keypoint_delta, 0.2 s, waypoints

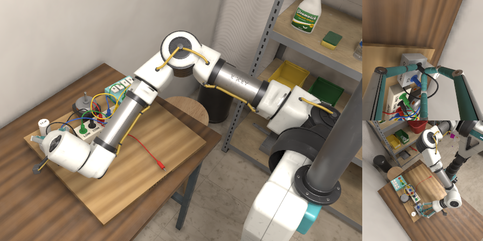R -294 904 683, -40 69 61, -34 -73 60, 16, tips 0 -22 200, 7 8 197, -7 9 197. Camera 1807, 10 74 67, 99 -13 0

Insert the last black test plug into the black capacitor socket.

R498495504500500501503507496t500500500i483488493m515490494
